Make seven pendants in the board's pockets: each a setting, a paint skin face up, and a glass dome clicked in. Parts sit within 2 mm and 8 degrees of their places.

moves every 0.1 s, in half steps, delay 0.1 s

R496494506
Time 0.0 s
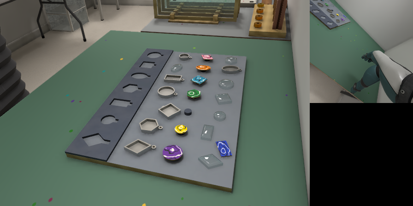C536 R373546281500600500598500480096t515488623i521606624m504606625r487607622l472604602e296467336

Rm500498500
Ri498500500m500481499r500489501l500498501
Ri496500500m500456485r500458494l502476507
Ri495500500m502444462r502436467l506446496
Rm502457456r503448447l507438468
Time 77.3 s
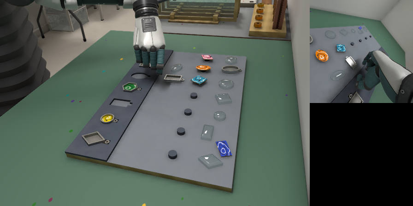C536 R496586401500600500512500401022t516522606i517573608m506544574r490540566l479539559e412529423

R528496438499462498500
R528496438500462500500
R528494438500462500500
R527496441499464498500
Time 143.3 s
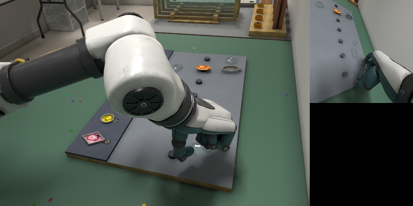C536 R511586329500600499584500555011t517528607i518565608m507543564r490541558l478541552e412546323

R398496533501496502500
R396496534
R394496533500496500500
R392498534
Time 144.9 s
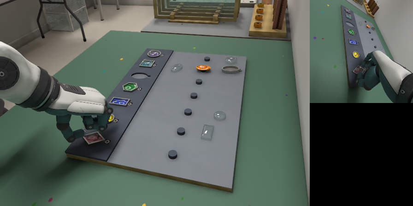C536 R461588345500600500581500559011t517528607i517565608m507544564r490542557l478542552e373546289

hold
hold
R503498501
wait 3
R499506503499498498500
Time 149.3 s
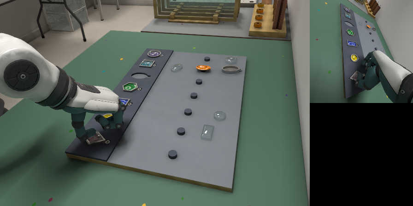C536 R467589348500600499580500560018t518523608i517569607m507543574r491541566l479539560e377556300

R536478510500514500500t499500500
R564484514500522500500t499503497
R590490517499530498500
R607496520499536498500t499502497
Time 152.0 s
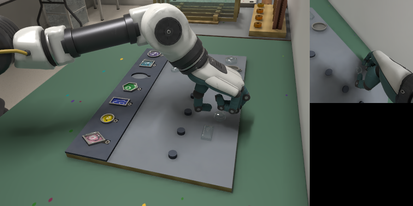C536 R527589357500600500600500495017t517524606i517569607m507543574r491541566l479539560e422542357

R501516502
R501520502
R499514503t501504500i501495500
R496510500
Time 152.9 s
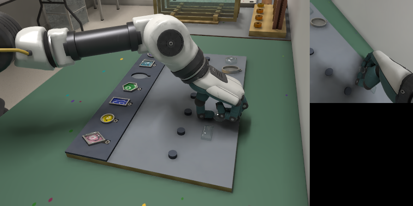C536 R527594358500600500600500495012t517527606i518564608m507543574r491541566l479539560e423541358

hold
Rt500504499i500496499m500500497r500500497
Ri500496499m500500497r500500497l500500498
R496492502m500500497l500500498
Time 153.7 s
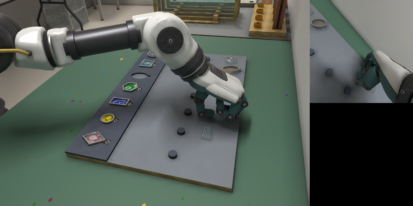C536 R527591358500600500600500495011t518528606i518564608m507543567r490541560l479540554e422542358

R456466501500496500500
R432476501500492500500
R410488503500488500500
R393494504500486500500t500502500l500500501
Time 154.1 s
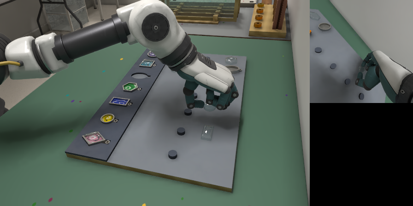C536 R520586358500600499600500497011t518528606i518564608m507544567r490541560l478540554e416550354

R386496503500486500500i501496499l501500500
R385496504501486502500t500503499i501495499m500500499r500500499l500500499
R385498504501486502500t500504498i501494498m500500498r500501498l500501498
R385498506501486502500m500500497
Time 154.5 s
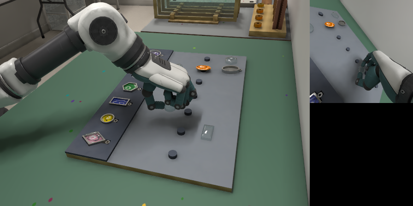C536 R499586359501600500600499507011t518528607i518564608m507544567r490542560l479540554e399564346

R385498504501486502500r499501498
R393498504499486503500
R410500503499488503500
R433504503501492502500
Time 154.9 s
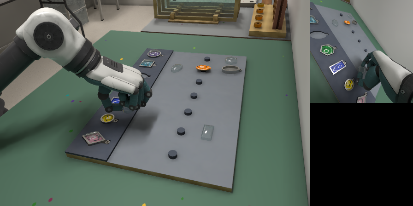C536 R476586360501600499599499516011t518528607i518564608m507544564r490543557l478541552e382572338

R457506503501494502500
R477506502t500502498i501495498
R490502502t500502499i501496499m500500501r500500501l501500501
R496502502t499502499m500500502r500499502l501499501
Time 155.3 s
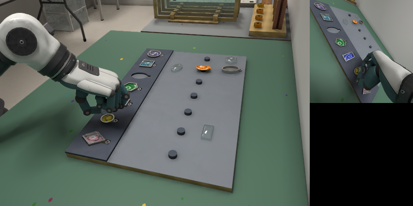C536 R466587360500600500598500521011t518528607i518564608m507544564r489543557l478541552e374574335

Ri500496498m500500503l501499502
R498498501r500499502
hold
hold
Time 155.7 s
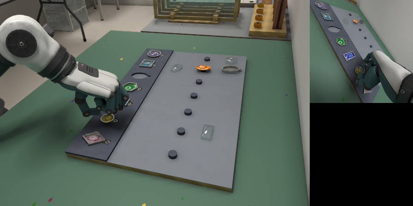C536 R466588360500600500598500521011t517528607i518564608m507544567r490541559l479540554e374574335

hold
hold
hold
R499498503
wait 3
R499504503
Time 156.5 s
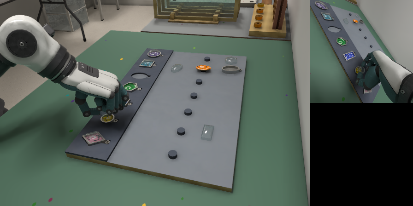C536 R466588360500600500598500521011t517528607i518564608m507544567r490541560l479540554e374574335

R501512502499500498500
R498514501
R498510501
hold
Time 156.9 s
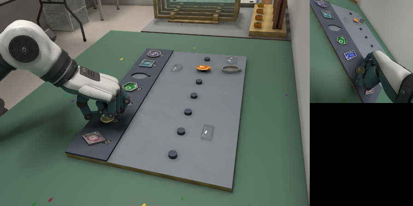C536 R467590360500600499598500521011t517528607i518564608m507544567r490541560l479540554e373575336

R498500501t500501499i501497499
R498498501i500499500
Rt500499500i500501500
Rt499496501i499503500
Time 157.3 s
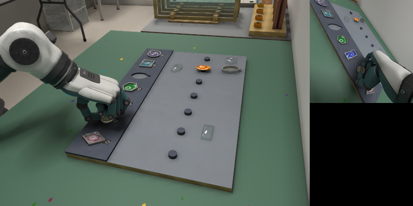C536 R466591360500600499598500521011t517528607i517565609m507544567r490541560l479540554e372575336

Rt499495501i499504499
Rt500496500
Rt500500499m500499503r500500502l500500502
Ri500501500m500499505r500498503l500498503
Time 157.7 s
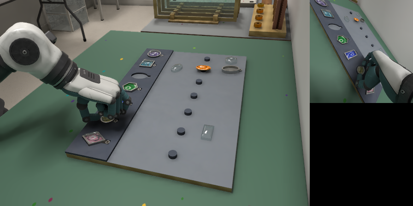C536 R466591360500600499598500521018t517524607i517568608m507544568r490541560l479540555e372575336

Rm500499505r500498503
Rm500500504r500499503l501499503
R498494501
R498488501r500500502
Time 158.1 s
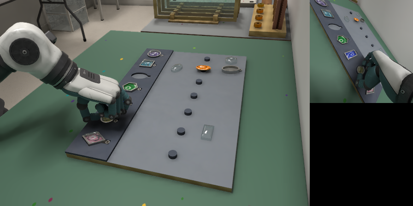C536 R466591360500600499598500521016t517525607i517569608m507543573r490540564l479538558e372575336

R501482502r500500502
R508482503l500500501
R516484506
R521492508
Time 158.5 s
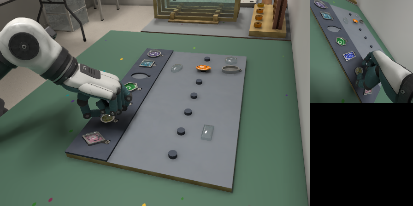C536 R468589360500600499598500521016t517525607i517569608m507543574r490540566l479539559e374574336

R523496507
R515504504
R508506503
R499512503
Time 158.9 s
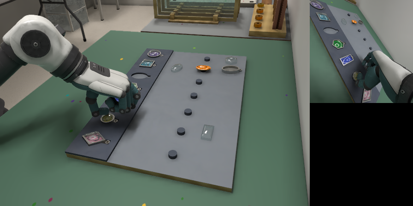C536 R472589361500600499598500521016t517525607i517569608m507543574r490540566l479539560e378574338

R498514501
R496522502
R496528502t501499501
R496526502
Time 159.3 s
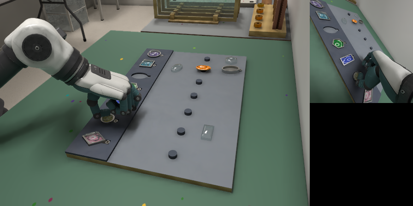C536 R472590361501600499598499521015t516527604i517569608m507543574r490540566l479539560e377574338

R498524501t501498504
Rt502497505
Rt502496506
hold
R498514501t502495506
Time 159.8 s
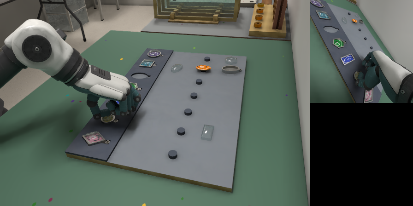C536 R472591361501600499598499521014t517527603i517569608m507543574r490540566l479539560e377574338

R498500501t502495507
R500490500
R502484499502502499500t501495505
R514480496502506499500t499501499i500498499
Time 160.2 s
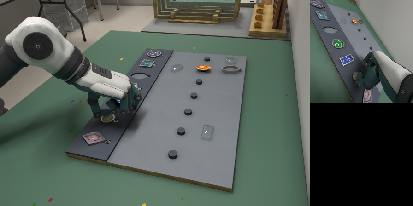C536 R472589361500600499598500521016t518526608i517569608m507543574r490540566l479539560e378574338

R533478491499512498500t499506496i501495498m500500498r500501498l500501498
R560482482499520498500t499510495i501493498m500500497r500500497l501500497
R585490475500528500500t500501499i500501501m500500501r500501500l501500500
R600494468500532500500i499503501r500500502
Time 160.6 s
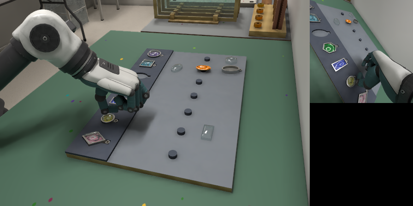C536 R479586359500600500599500513010t517529606i518564606m507544572r490540565l478539558e384572339

R606496467499534498500r500500502l500500502
R603496469499534498500
R603496469499536498500
R596496470499532498500
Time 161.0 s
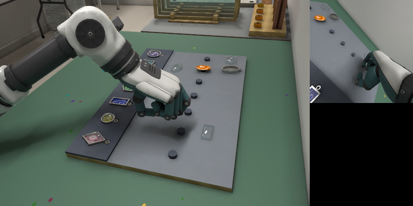C536 R499586352499600500600501491014t517527606i517567607m507543574r490540566l479539560e400564344

R579500476499526498500
R556504482499520498500
R535506490499514498500
R517506494
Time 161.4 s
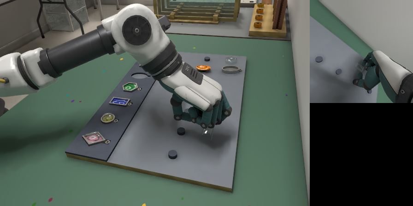C536 R516587346499600500596501472014t517527607i517567607m507543574r490540566l479539560e413553350

R505504497
R500500500499502498500
hold
hold
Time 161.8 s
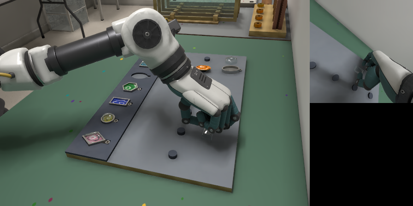C536 R519589345500600500595500469014t517527607i517567607m507543574r490540566l479539560e415551351

R496496502
hold
R496498502
R498508501
R500520500
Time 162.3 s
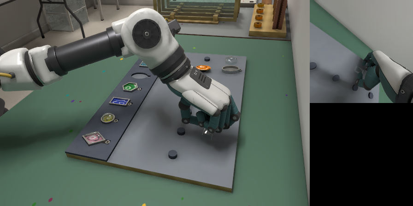C536 R519589345500600500595500469014t517527607i517567607m507543574r490540566l479539560e415551351

R500522500
R500514500t500505500i500496501
R498508501
R496504502i500495500
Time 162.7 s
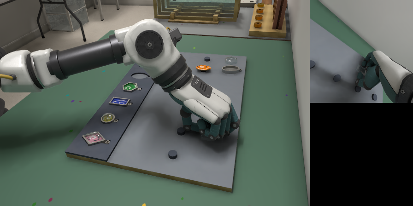C536 R519593345500600500595500468011t517529607i517566608m507543574r490540566l479539560e415551351

R496500502t500499500i501494500
Rt500497500i500499499
Rt500499499i500497498m500500499r500500499l500500499
Rt501503499i501497498m500500497r500500497l501500497
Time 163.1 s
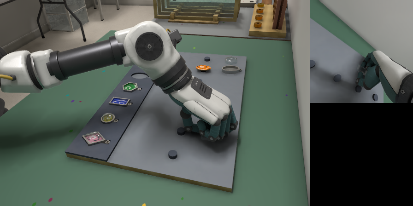C536 R519594345500600500595500469009t517529606i518562608m507543574r490540566l479539560e415551352

Rt500503499
Rt501504499i501496499m500500497r500500497
Rt500503499i500495499m500500497r500500497l501500497
Rt500503499m500500497
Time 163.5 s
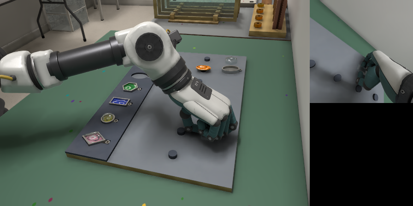C536 R519594345500600500595500469007t518531606i518562608m507544570r490540562l479539556e415551352

Rm500500497r500500497
R498490501i501495498m500500497r500500497l500501498
R498482501
R496470502500498500500m500500497r500501498l500501498
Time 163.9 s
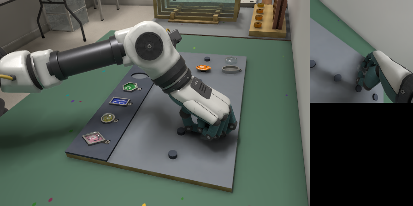C536 R519593345500600500595500469007t518531606i518562608m507544567r490540559l479540554e415551352

R493462503500496500500
R486464507500490500500
R477470513500482500500m500501498r500501499l500501499
R467482520500472500500
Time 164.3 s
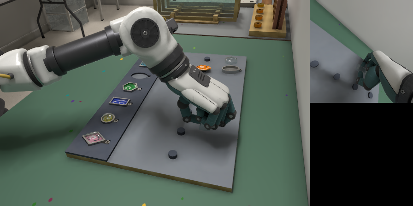C536 R517587347500600499597500475007t518531606i518562608m507544564r490541558l479540552e414553350

R460490523500464500500
R457496525500460500500r499501499
R457496527500460500500
R456496528500460500500
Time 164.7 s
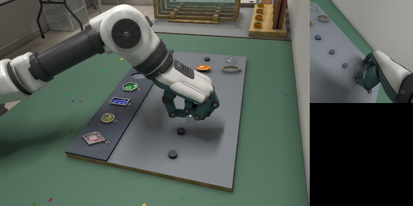C536 R510586351500600499600500497007t518531606i518562608m507545563r490542557l479541552e409557346

R456496528500460500500
R456496528503460501500
R456496528501460502500
R457496527500460500500
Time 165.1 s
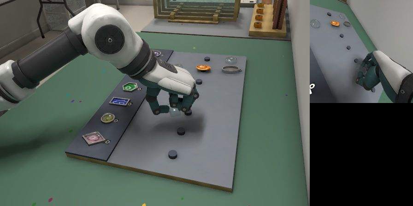C536 R502586356500600500597500525007t518531606i518562608m507545563r490542557l478541552e403561342

R456498528500460500500
R457496527501460502500
R456496528501460502500
R457496527500460500500
